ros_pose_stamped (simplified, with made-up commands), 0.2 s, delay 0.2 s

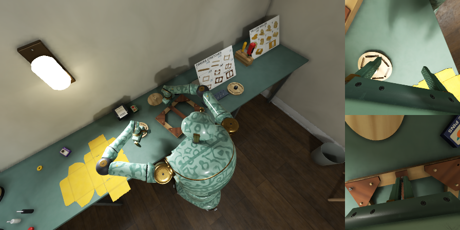R 634 -108 835, 1 -2 -100, 24 -97 2, 8. L 450 253 898, -1 -1 -100, -68 73 0, 108. Base. Camera -109 214 1999, 47 -21 -86, -54 -84 -9
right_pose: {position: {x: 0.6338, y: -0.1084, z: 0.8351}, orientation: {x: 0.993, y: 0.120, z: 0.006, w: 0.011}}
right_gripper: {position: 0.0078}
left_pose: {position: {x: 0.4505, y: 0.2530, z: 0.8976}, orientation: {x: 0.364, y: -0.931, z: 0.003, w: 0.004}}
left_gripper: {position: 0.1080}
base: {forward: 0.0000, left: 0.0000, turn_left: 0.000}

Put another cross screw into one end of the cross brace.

right_pose: {position: {x: 0.6344, y: -0.1084, z: 0.8246}, orientation: {x: 0.993, y: 0.120, z: 0.006, w: 0.011}}
right_gripper: {position: 0.0000}
left_pose: {position: {x: 0.4504, y: 0.2527, z: 0.8977}, orientation: {x: 0.364, y: -0.931, z: 0.003, w: 0.004}}
base: {forward: 0.0000, left: -0.0001, turn_left: 0.000}
